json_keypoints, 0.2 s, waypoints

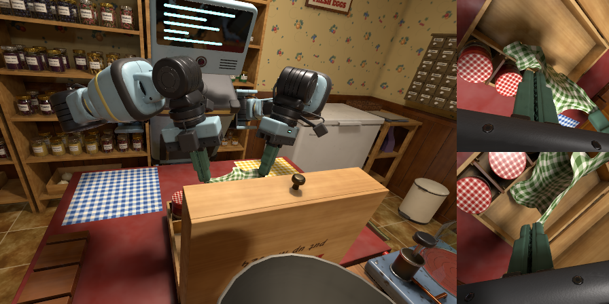R 610 -68 201, 14 26 -96, 42 86 29, 2. L 609 82 199, 14 -27 -95, 43 -85 31, 2. Base. Camera 1002 -179 468, -83 34 -45, 33 94 11
{"right": {"points": [592.4, -98.8, 315.5, 605.0, -77.3, 197.6, 614.1, -58.6, 204.0]}, "left": {"points": [591.7, 114.9, 313.1, 613.4, 73.3, 202.2, 604.1, 91.6, 195.6]}, "base": [0.0, 0.0, 0.000]}

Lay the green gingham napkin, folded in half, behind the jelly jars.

{"right": {"points": [604.4, -99.1, 294.2, 617.3, -78.4, 176.0, 627.6, -57.2, 183.4]}, "left": {"points": [603.6, 114.7, 292.1, 625.9, 74.1, 180.9, 617.4, 91.1, 174.8]}, "base": [-0.1, 0.0, 0.000]}
